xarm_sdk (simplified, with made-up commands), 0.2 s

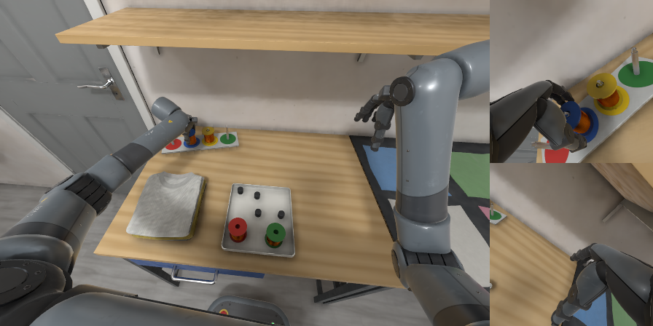R 556 -252 1092, 0 0 -100, 100 0 0, 96, tips 17 -13 122, 29 106 123, 6 107 125, -18 107 121. L 729 355 858, 0 0 -100, -99 -16 0, 68, tips 17 -4 123, 27 -89 124, 6 -89 124, -13 -40 66. Base. Head 9 49. Camera 128 12 1401, 65 10 -75, 15 -99 0
right.set_servo_cartesian([556.1, -252.1, 1092.4, -180.0, 0.0, 90.0])
right.set_gripper_position(850)
right.move_thumb(16.8, -12.7, 121.9)
right.move_index(29.1, 106.0, 123.5)
right.move_middle(5.6, 107.0, 124.6)
right.move_ring(-18.0, 106.8, 121.1)
left.set_servo_cartesian([728.6, 355.1, 857.7, -180.0, 0.2, -80.6])
left.set_gripper_position(602)
left.move_thumb(16.7, -4.3, 123.5)
left.move_index(27.4, -88.7, 124.4)
left.move_middle(5.6, -88.8, 124.1)
left.move_ring(-13.1, -40.1, 66.3)
base.move(0.0, 0.0, 0.0)
head.move(8.6, 48.7)

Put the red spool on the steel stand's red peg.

right.set_servo_cartesian([556.1, -252.3, 1092.4, -180.0, 0.0, 90.0])
left.set_servo_cartesian([728.7, 355.2, 862.6, -180.0, 0.2, -80.6])
left.set_gripper_position(604)
left.move_thumb(16.9, -4.2, 123.4)
left.move_index(27.2, -88.9, 124.4)
left.move_middle(5.6, -89.0, 124.1)
left.move_ring(-13.3, -40.2, 65.7)
base.move(0.2, 0.0, 0.0)
head.move(8.7, 48.7)
